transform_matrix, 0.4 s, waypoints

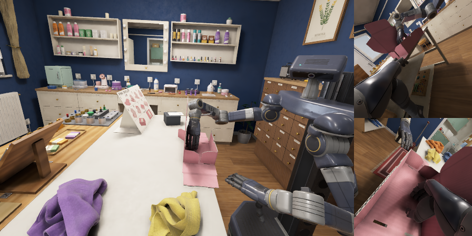R 555 -34 817, 0 0 -100, 10 99 0, 34, tips 15 23 124, 21 72 125, 4 71 125, -12 73 122, -27 75 109. L 391 287 763, 19 -34 -92, -46 80 -39, 96, tips 15 37 106, 21 -130 107, 4 -130 108, -12 -131 104, -31 -125 83. Base. Camera 667 796 1251, 0 -95 -32, -100 -1 5
right matrix: -0.995 0.102 0.004 0.555 0.102 0.995 -0.002 -0.034 -0.004 -0.001 -1.000 0.817; gripper: 0.034; thumb: 0.015 0.023 0.124; index: 0.021 0.072 0.125; middle: 0.004 0.071 0.125; ring: -0.012 0.073 0.122; little: -0.027 0.075 0.109
left matrix: -0.865 -0.462 0.195 0.391 -0.501 0.795 -0.341 0.287 0.003 -0.392 -0.920 0.763; gripper: 0.096; thumb: 0.015 0.037 0.106; index: 0.021 -0.130 0.107; middle: 0.004 -0.130 0.108; ring: -0.012 -0.131 0.104; little: -0.031 -0.125 0.083
base: 0.000 0.000 0.000

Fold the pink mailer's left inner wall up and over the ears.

right matrix: -0.995 0.100 -0.002 0.554 0.100 0.995 -0.010 -0.036 0.001 -0.010 -1.000 0.805; gripper: 0.039; thumb: 0.015 0.019 0.125; index: 0.022 0.073 0.125; middle: 0.004 0.073 0.126; little: -0.028 0.075 0.109
left matrix: -0.859 -0.472 0.199 0.393 -0.512 0.788 -0.342 0.289 0.004 -0.395 -0.918 0.758; middle: 0.004 -0.131 0.108; ring: -0.013 -0.131 0.105; little: -0.030 -0.126 0.083
